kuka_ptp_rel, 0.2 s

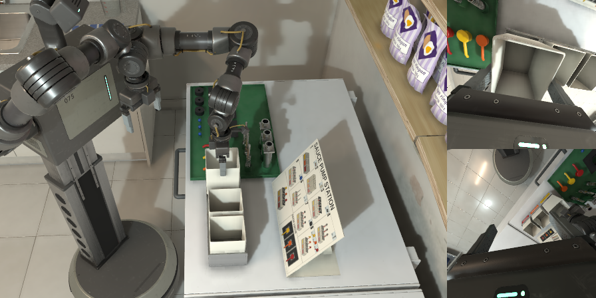R joints 136 -4 -88 112 -67 41 -144, 313 48 542, 0 0 -100, 0 100 0, 110. L joints 95 40 -113 119 -68 -9 25, 451 257 232, 5 -5 -100, 62 -78 7, 104. Torso joints 938. Base. Camera 1050 -587 1434, -39 55 -74, 82 58 0

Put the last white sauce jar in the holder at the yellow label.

L: PTP_REL {A1 -0.22, A2 0.12, A3 -0.06, A4 -0.61, A5 0.19, A6 0.00, A7 -0.72}
L: GRIP(97.0)
